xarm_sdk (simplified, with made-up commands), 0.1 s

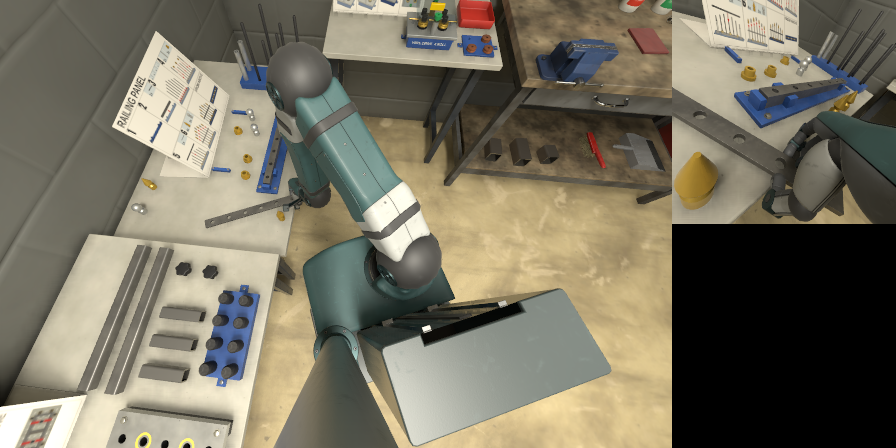R 437 193 -4, -1 29 -96, 100 4 0, 14, tips 17 26 106, 18 66 108, 6 44 68. Base. Camera -7 157 814, 35 -10 -93, -28 -96 0
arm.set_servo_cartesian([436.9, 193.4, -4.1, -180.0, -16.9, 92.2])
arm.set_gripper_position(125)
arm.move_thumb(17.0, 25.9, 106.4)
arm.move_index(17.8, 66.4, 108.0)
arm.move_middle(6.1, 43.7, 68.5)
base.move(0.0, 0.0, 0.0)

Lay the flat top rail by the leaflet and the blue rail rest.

arm.set_servo_cartesian([436.8, 193.7, -5.9, -179.8, -17.0, 92.3])
arm.set_gripper_position(0)
arm.move_thumb(19.0, 42.7, 99.9)
arm.move_index(20.7, 48.5, 99.4)
arm.move_middle(6.1, 43.7, 65.0)
base.move(0.1, 0.0, 0.0)
